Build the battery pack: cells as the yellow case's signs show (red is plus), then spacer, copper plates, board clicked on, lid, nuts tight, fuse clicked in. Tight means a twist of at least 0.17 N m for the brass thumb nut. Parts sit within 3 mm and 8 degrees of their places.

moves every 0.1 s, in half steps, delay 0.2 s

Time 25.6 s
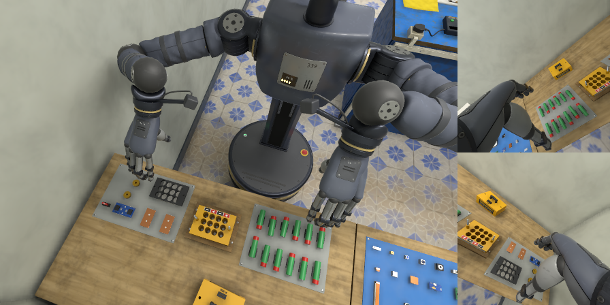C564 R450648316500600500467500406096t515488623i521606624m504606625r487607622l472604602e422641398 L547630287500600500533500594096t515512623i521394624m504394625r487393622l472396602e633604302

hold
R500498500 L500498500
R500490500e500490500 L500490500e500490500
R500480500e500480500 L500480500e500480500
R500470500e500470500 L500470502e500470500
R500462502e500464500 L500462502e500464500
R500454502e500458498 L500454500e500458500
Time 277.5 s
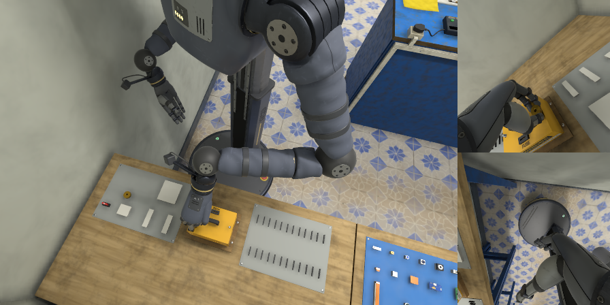C564 R448694380562537430479593531096t515488623i521606624m504606625r487607622l472604602e473629467 L471686286500600500539500592012t519467624i525439625m504441624r490458557l478459552e563635309

L502498498500512500500t494467484r500499499
hold
hold
L502498498500520500500e512480475
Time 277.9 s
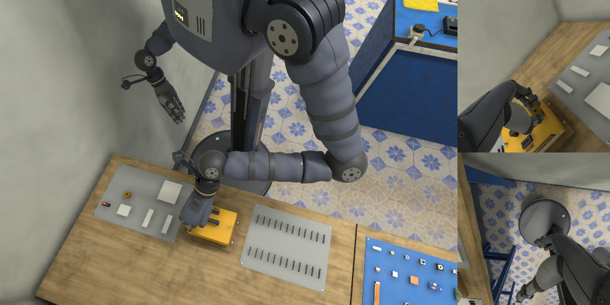C564 R449694380561537430479593531096t515488623i521606624m504606625r487607622l472604602e473629467 L471686286500600500551500586012t519467624i525439625m504441624r490457556l478458551e566632306

L502498498500536500500t493467484i496520491m502515492
L502498498500528500500
hold
Li494519492m499515493
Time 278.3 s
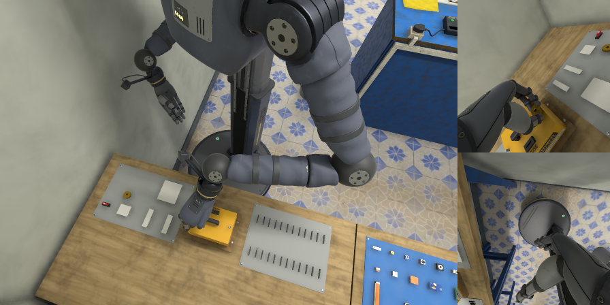C564 R449694380561537430479593531096t515488623i521606624m504606625r487607622l472604602e473629467 L472686286500600500564500577013t518468624i527440625m506440625r490457556l478458551e568628301

hold
hold
Lt493467485m501516492
L502500498500510500500
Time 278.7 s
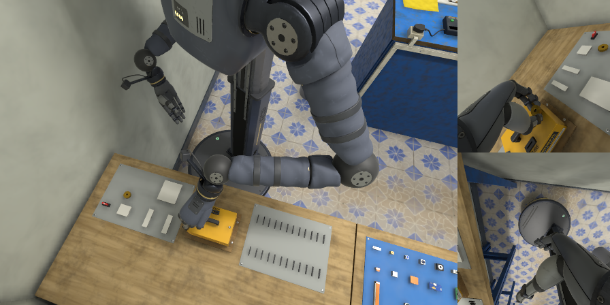C564 R448694380561537430479593531096t515488623i521606624m504606625r487607622l472604602e473629467 L471686286500600500564500577013t517468624i524439625m504440625r490457556l478458551e568628301

L502500498500526500500
L502498500500528500500
L501498504502516500500t515471486i496520492m498514493
Lt514484492i497515494
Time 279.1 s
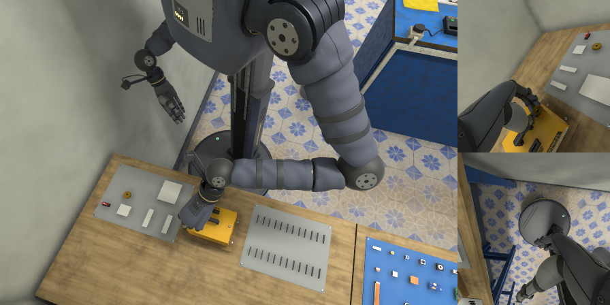C564 R449694380561537430479593531096t515488623i521606624m504606625r487607622l472604602e473629467 L471686285500600499574501568000t504449616i523445623m508446622r490457556l478458551e570624298

Lt513485493
Lt512487494i498513495m499514493
Lt511490497i500512496m500514494
Lt511495500i500510497m500512495
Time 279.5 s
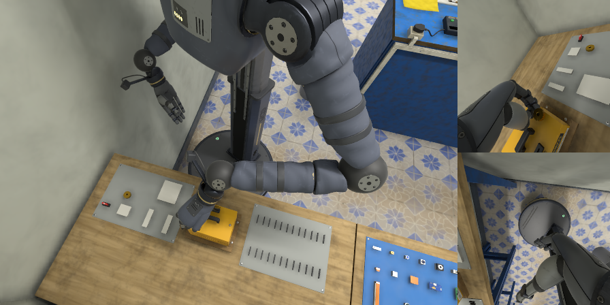C564 R448694380561537430479593531096t515488623i521606624m504606625r487607622l472604602e473629467 L471685285500600500575500566000t506448617i521446624m506443625r490457556l478458551e570624297

L500500502500500500500t510496500
Lt509494499i497511496m497513494
hold
hold
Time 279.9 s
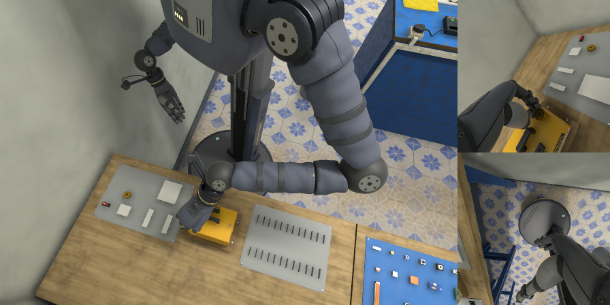C564 R448694380562537430479593531096t515488623i521606624m504606625r487607622l472604602e473629467 L471685284500600499575501566000t507449619i524447625m507443626r490457556l478458551e569624297

Li498511496
L505500507t509498500i499508497m500511495
L506498511502500500500t509502502i499505498m500509496
L509494515t508505503i499504499m500508497
L509488513504500499500t508507503i499503499m499507497r500500501
